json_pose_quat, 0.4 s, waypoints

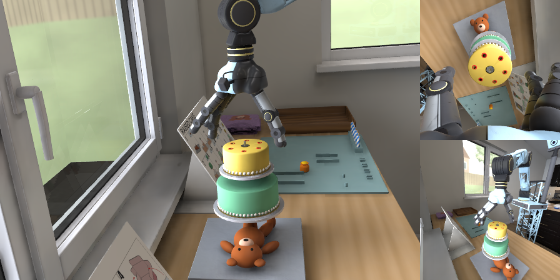R 698 553 1077, 0 2 -100, 100 -2 0, 152, tips 0 -90 177, 30 124 158, 0 90 178, -30 124 158. Camera 235 1447 1398, 51 -81 -31, -86 -51 -9
{"arm": {"position": [0.698, 0.553, 1.077], "rotation": [0.006, -0.714, -0.700, -0.009], "gripper": 0.152, "thumb": [0.000, -0.090, 0.177], "index": [0.030, 0.124, 0.158], "middle": [0.000, 0.090, 0.178], "ring": [-0.030, 0.124, 0.158]}}

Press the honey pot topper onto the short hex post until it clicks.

{"arm": {"position": [0.699, 0.538, 1.086], "rotation": [0.006, -0.711, -0.703, -0.008], "gripper": 0.144, "thumb": [0.000, -0.083, 0.175], "index": [0.030, 0.124, 0.157], "middle": [0.000, 0.081, 0.178], "ring": [-0.030, 0.124, 0.157]}}
